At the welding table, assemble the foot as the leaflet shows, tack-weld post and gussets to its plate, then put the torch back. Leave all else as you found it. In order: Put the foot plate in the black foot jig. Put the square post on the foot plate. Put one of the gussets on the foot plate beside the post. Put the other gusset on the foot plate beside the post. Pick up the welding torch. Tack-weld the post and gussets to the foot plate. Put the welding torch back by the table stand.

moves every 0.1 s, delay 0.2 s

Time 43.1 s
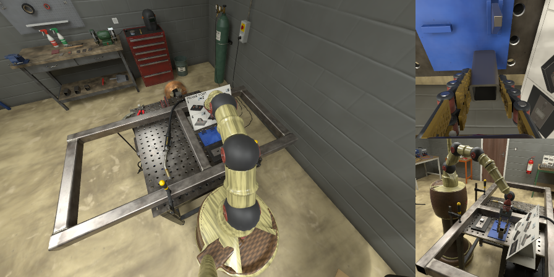C554 R531722449539591518457500590040e517595354

R499459478e501474482
R498471461e500473475
R498485449e499476472
R498498441
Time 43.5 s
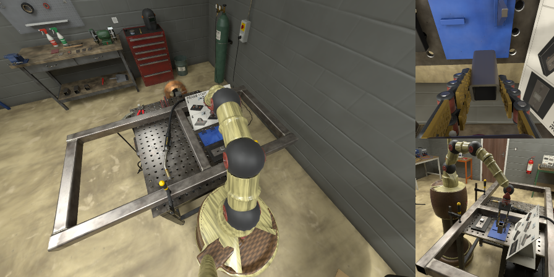C554 R530708442538591519457499590040e518582345

R498499441
R498499441
R498499441
R498499442
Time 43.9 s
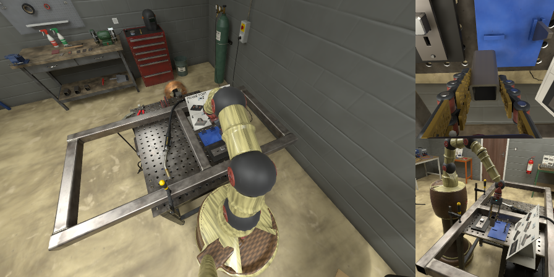C554 R529708418538590519457499590040e518572331

R498499445
R498499455
R498498467
R499498483
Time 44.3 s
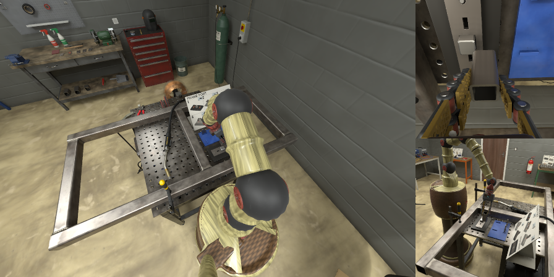C554 R529709397538591519457499590040e518566319

hold
hold
hold
hold
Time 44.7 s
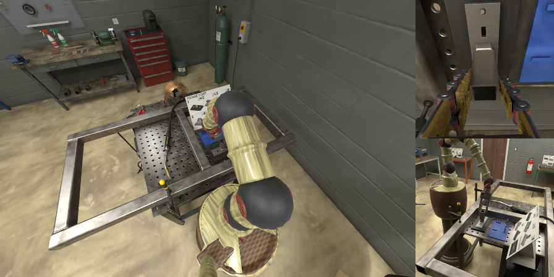C554 R528709393538591518457500590040e518565317

hold
hold
R500497498
hold
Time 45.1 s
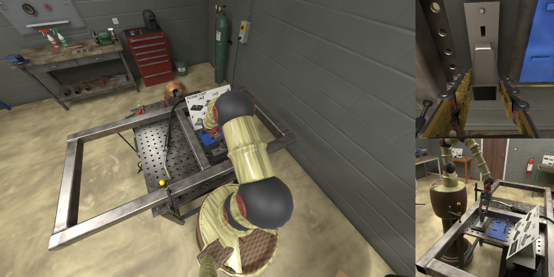C554 R528709393538591518457500591040e518565317

hold
R500502498501501500500
R499506498501502500500
R499508498
R499507499
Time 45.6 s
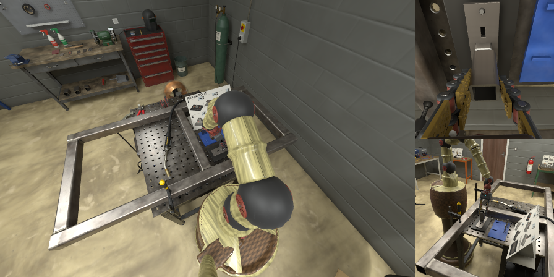C554 R528711393538591518459500591040e518566317

R500507499
R500508500
R500507500
R500506500
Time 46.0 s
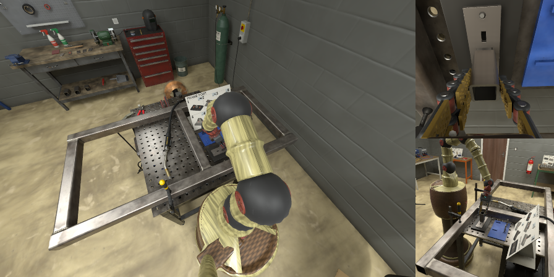C554 R528715393539591517459500591040e517569320

R499503500
hold
hold
R500497500501500501516
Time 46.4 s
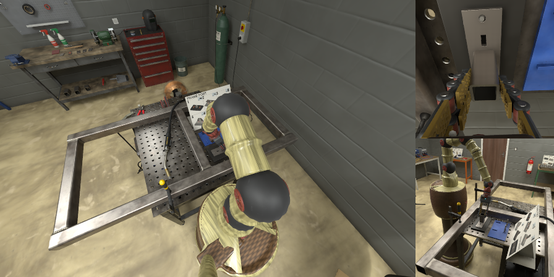C554 R528717393539591517459500591040e517570321

hold
hold
R500497500501500500500
hold
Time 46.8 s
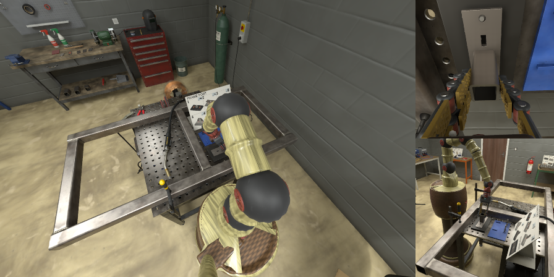C554 R528717393538591517459500591040e517570321

R500499498
hold
hold
R500496499
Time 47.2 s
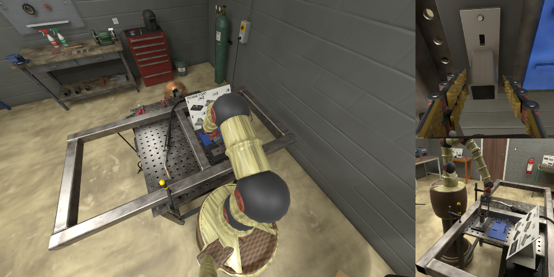C554 R528717393538591518459499591056e517570320

R500485499
R500472499500501500500
R500462502501506503500e505482487
R498462506502514506500e506484490
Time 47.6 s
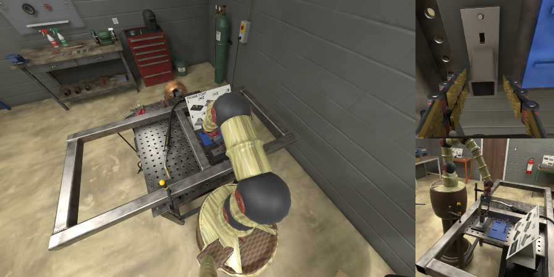C554 R528712393538591518459499591056e518567318

R497475513503522509500
R495493517504529512500
R495503521505532513500
R495503521505532513500
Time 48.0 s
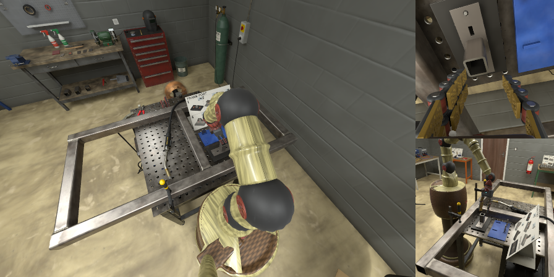C554 R527702399531594512487491599056e520563318

R495500519505532514500
R495500517505532514500
R495500518505532513500
R494502519504532512500
